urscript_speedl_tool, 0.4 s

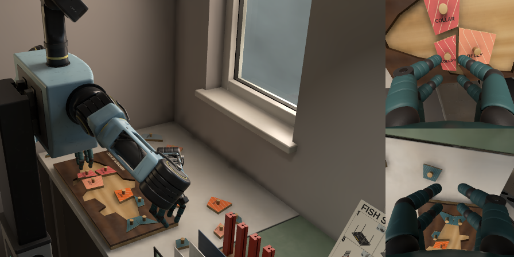R -51 925 1223, 0 100 0, -76 0 -65, 23, tips 19 -20 131, 19 20 131, -19 20 131, -19 -20 131. L -397 965 1618, 0 100 0, 42 0 -91, 23, tips 19 19 131, 19 -20 131, -19 -19 131, -19 20 131. Base. Camera 1872, 1 44 90, 100 -3 0

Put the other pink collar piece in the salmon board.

speedl(in_tool([0.000, 0.000, 0.000, 0.00, 0.00, 0.00]), a=5) # right
rq_move(202) # right
set_thumb([0.000, 0.000, 0.000]) # right
set_index([0.000, 0.000, 0.000]) # right
set_middle([0.000, 0.000, 0.000]) # right
set_ring([0.000, 0.000, 0.000]) # right
speedl(in_tool([0.001, -0.004, 0.002, 0.00, 0.00, 0.00]), a=5) # left
rq_move(202) # left
set_thumb([0.000, 0.000, 0.000]) # left
set_index([0.000, 0.000, 0.000]) # left
set_middle([0.000, 0.000, 0.000]) # left
set_ring([0.000, 0.000, 0.000]) # left
set_base([0.000, 0.000, 0.000])
